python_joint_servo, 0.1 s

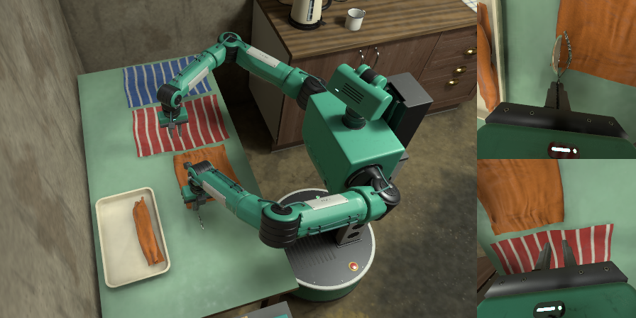R joints 101 54 -97 94 98 -91 -49, 618 -333 909, 0 3 -100, 100 -2 0, 23. L joints 111 10 -118 90 103 -65 -14, 620 -15 851, 16 0 -99, -99 -5 -16, 3. Torso joints 499. Base. Camera 721 729 2139, -20 -56 -80, -95 31 2
right.servo_j([1.768, 0.938, -1.689, 1.643, 1.708, -1.585, -0.846])
right.gripper.move(0.023)
left.servo_j([1.939, 0.181, -2.059, 1.565, 1.792, -1.126, -0.238])
left.gripper.move(0.003)
torso.move(0.499)
base.move(0.000, 0.000, 0.000)

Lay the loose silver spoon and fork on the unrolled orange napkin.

right.servo_j([1.768, 0.938, -1.689, 1.644, 1.708, -1.585, -0.846])
left.servo_j([1.970, 0.112, -2.073, 1.599, 1.705, -1.081, -0.112])
left.gripper.move(0.000)
